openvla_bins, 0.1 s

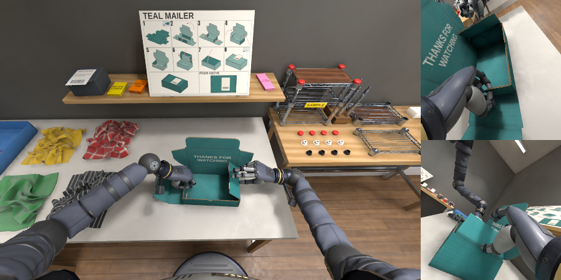R 115 157 677, -87 26 42, -49 -55 -68, 69, tips 14 11 125, 24 94 126, 6 95 126, -10 41 60, -21 40 55. L -108 212 736, 0 73 68, -95 22 -23, 0, tips 15 -39 105, 19 -54 108, 6 -45 63, -10 -43 55, -22 -42 50. Base. Head 0 50. Camera 735, 0 -64 -77

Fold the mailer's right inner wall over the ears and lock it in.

129 129 129 126 128 128 156 128 131 128 128 126 128 128 126 128 128 128 128 128 128 128 128 128 128 128 128 128 1 128 128 128 128 128 128 128 128 128 128 128 128 128 128 128 128 128 128 128 128
